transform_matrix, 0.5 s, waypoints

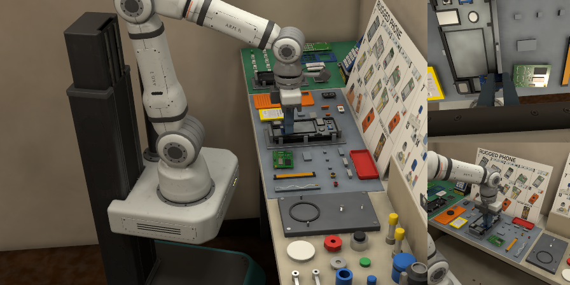R 348 13 61, 0 0 -100, 30 -95 0, 11. Camera 584 -1363 930, -25 80 -55, 96 26 -6
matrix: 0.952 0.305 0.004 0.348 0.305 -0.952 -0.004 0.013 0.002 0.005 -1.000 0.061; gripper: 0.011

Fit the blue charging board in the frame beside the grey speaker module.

matrix: 0.952 0.306 -0.004 0.327 0.306 -0.952 0.004 0.028 -0.002 -0.005 -1.000 0.053; gripper: 0.007
